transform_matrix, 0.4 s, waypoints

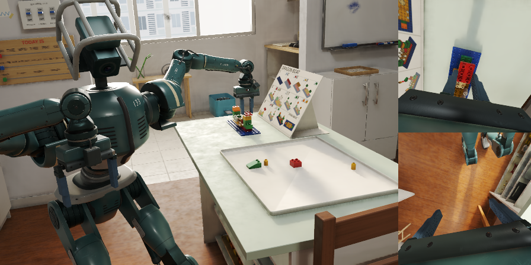R 343 -237 182, 0 0 -100, 0 100 0, 110. L 16 733 103, 0 0 -100, -54 -84 0, 31. Base. Camera 1091 -579 558, -70 65 -31, 69 72 -7
right matrix: -1.000 0.000 0.000 0.343 0.000 1.000 0.000 -0.237 0.000 0.000 -1.000 0.182; gripper: 0.110
left matrix: 0.842 -0.539 0.001 0.016 -0.539 -0.842 0.000 0.733 0.001 -0.001 -1.000 0.103; gripper: 0.031
base: 0.000 0.000 0.000

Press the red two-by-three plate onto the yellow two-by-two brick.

right matrix: -1.000 0.000 0.000 0.342 0.000 1.000 0.000 -0.237 0.000 0.000 -1.000 0.182
left matrix: 0.842 -0.539 0.002 0.016 -0.539 -0.842 0.000 0.733 0.001 -0.001 -1.000 0.100; gripper: 0.001
